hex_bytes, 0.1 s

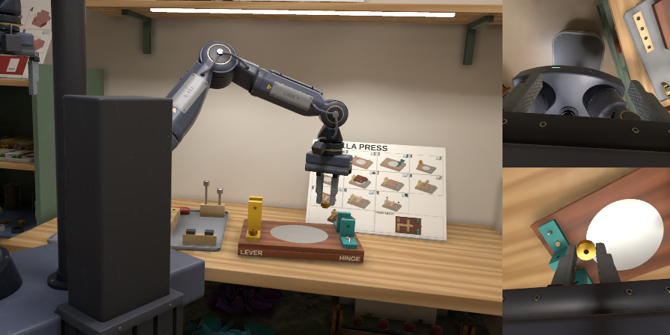R 206 284 1175, 0 100 1, -91 -1 40, 24. L -529 32 1021, 0 100 0, 61 0 79, 110. Base. Camera 436, 1 17 98, 100 -4 0

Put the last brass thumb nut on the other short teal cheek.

7F17A783F7F97F58EAFFF800800800800800800000800800800
